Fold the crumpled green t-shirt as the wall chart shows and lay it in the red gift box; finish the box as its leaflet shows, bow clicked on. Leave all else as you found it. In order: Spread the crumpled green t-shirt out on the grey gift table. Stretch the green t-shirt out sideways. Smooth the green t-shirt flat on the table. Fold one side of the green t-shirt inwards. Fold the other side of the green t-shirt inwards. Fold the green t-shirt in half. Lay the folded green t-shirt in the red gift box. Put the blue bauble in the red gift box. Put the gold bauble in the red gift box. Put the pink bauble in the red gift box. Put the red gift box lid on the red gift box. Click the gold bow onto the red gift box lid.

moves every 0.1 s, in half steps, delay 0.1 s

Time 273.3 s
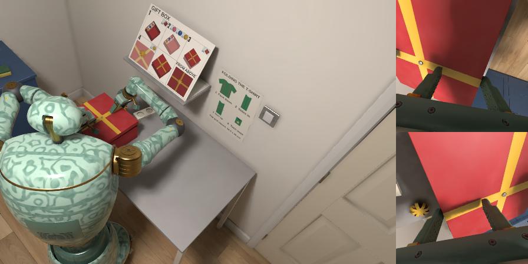C551 R445798510454589498446470421071e522766464 L415797476497589546430531436071e347746472

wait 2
R493500494 L504500505
R494502496497500503500 L505502507501502497500
R495504498 L504504511
R495508498 L504506511
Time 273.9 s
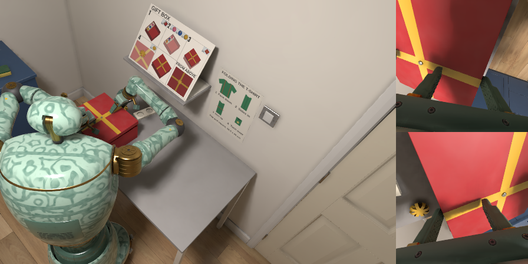C551 R445798511454589498445470422071e521766464 L415798476497589545430530436071e347747472

R494510496499500503500 L504508509504504499500
R494510496 L504508509
R494512496496500501500 L506510509
R494512496 L506512509503502497500
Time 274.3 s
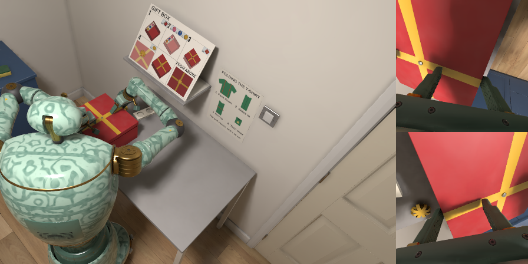C551 R446801511454589499445470422071e521768464 L415800478497589545429530437071e346748472

R493510494 L505510507
R493508492 L504508505
R493508492 L504504505
L504502505
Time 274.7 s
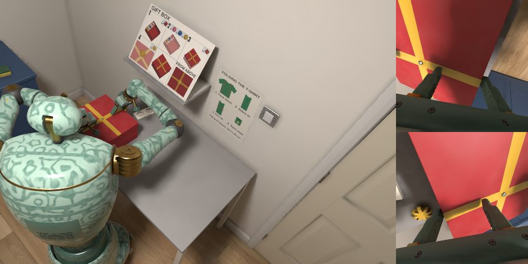C551 R446803512454589499444470423071e521769464 L415803478498589545429530437071e346750472

hold
R493500494
L506498504
hold
hold
